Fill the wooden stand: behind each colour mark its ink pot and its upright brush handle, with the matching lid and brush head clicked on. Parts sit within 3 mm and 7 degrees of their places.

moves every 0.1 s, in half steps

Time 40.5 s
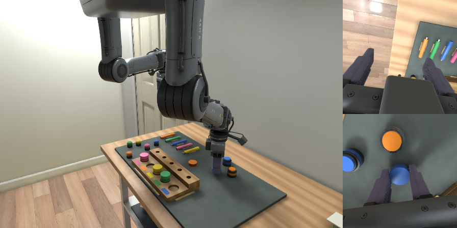C519 R541622442500600500477500403035e504530368 L487578556500600500553500415094e439530480

R537454544
R549462558
R549474561
R541488549
R528498534
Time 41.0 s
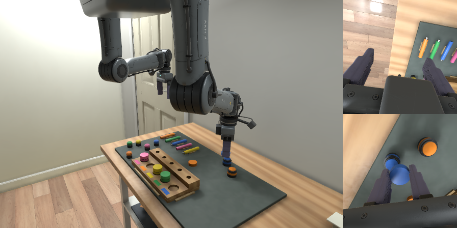C519 R553613456500600500477500403035e511530381 L488578557500600500553500415094e439530480

R515502516
hold
hold
hold
R500518500
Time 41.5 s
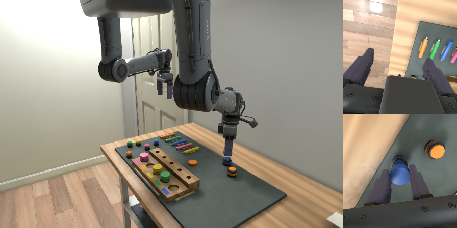C519 R555613458500600500477500403035e513529383 L488578557500600500553500415094e439530480

R500532500
R500530500
R500522500
R500520497e497500506
R500518497
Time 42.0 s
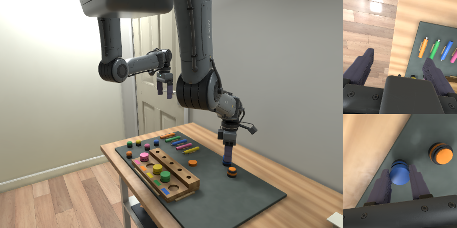C519 R555620458500600500477500403035e514529386 L488578557500600500553500415094e439530480

R497520497
R497522497
R496524496
hold
hold
